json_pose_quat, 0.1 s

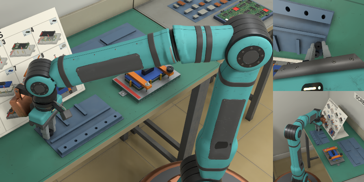R 350 430 16, 0 -1 -100, -52 85 0, 23. Camera -451 742 984, 57 -46 -68, -58 -81 6
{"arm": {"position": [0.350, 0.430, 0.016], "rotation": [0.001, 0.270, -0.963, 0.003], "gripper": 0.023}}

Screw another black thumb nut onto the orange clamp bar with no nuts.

{"arm": {"position": [0.350, 0.428, 0.025], "rotation": [-0.002, 0.275, -0.962, 0.002], "gripper": 0.017}}
